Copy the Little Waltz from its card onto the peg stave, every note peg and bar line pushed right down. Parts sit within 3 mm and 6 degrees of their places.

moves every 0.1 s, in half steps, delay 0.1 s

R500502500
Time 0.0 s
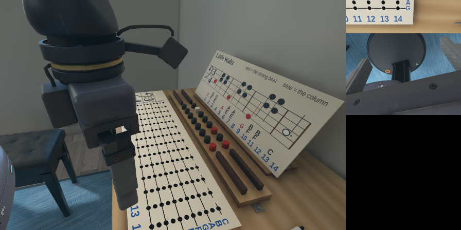C530 R480547294500600500554500416110e411441291

B502504497
B506513490
B511525481
B516536472
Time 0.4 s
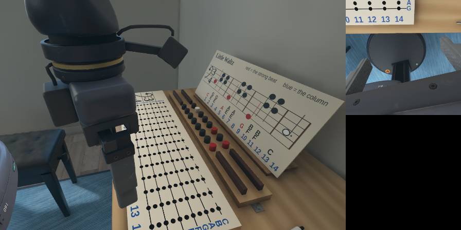C530 R480547295500600500552500415110e411441294

B520545466
B524552460
B526554458
B526555457
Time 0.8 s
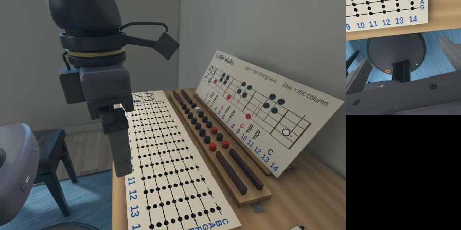C530 R478547307500600500543500410110e409441311

B524551460
B522546463
B517537471
B512528478
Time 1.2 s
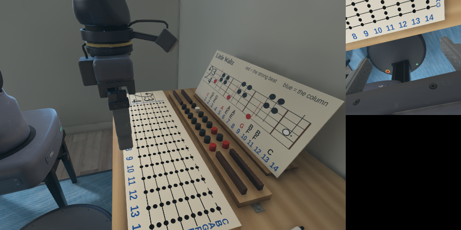C530 R478547319500600500532500405110e410441332

B507515488
hold
hold
hold
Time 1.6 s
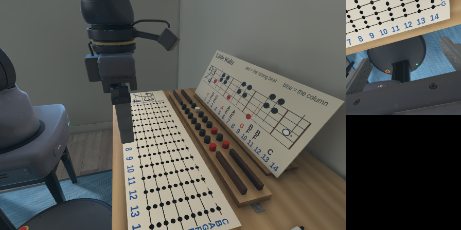C530 R478547322500600500529500404110e411441339

hold
hold
hold
R512506508500500500460
R527512515500500500460
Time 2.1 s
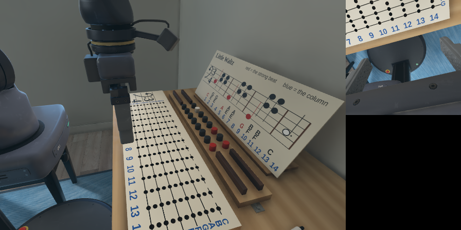C530 R478547322500600500529500404110e411441339

R544520525500500500460
R558526534500500500460
R568530543500500500460
R576534547500500500460
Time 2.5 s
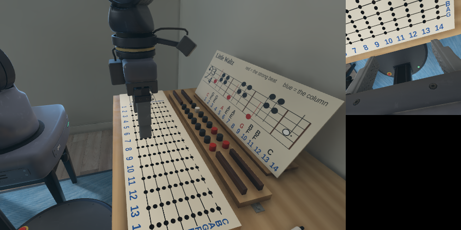C530 R487550328500600500529500404081e420443339

R577536545500502500460
R579540547501502498467
R579540547
R576542547
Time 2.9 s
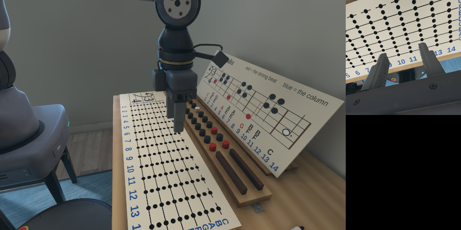C530 R504558338500600500528500404045e437450342

R574544546
R573546544
R571548543
R571552543
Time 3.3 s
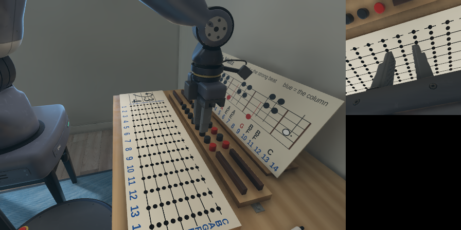C530 R520567349500600500528500404030e452460346

R568556540
R564560539
R553556533
R543548527
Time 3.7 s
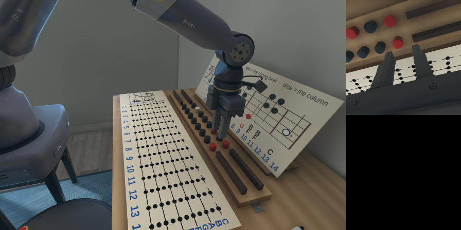C530 R536579359500600500528500404030e466475351

R532538517500502500500
R518524510
R507512504
R502504501
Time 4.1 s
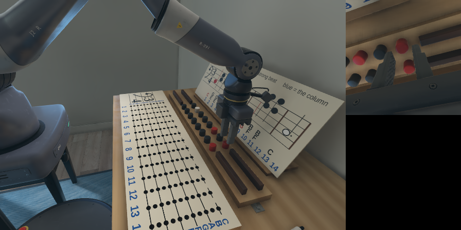C530 R543588363499600500527500404030e472485354

hold
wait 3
R497500497
hold
hold
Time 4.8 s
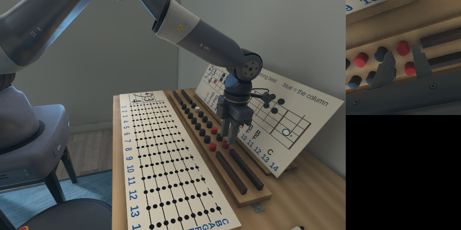C530 R543588363500600500527500404030e473486354

hold
R497518500
R497534500
R497532500
R500518500
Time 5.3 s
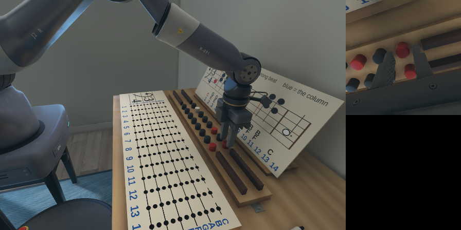C530 R543592363499600500527500404030e474487354

R498508499
hold
hold
R499500502498500499470
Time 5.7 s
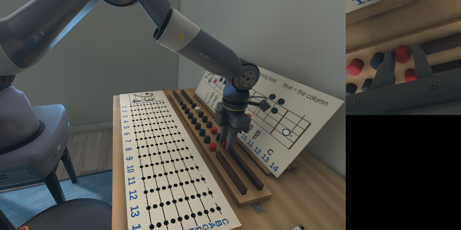C530 R543594363500600500527500404030e474489354

hold
R498502499
R498502499
hold
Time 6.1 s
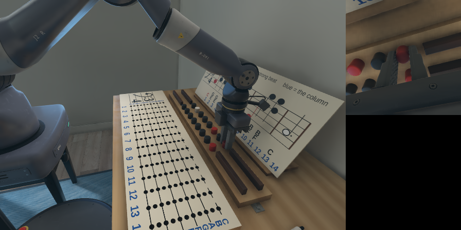C530 R543594363500600499527499404020e474489355

hold
R498484499
R497466500
R493456505
R485454511
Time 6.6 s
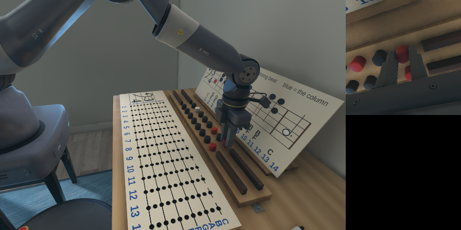C530 R543590363500600499527499404020e473486354

R468464528
R448478545
R432490560
R423498571
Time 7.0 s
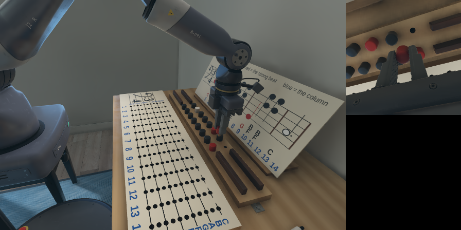C530 R536582370500600499527499404020e467478357

R419502575
R417500574
R419500573
R417502574
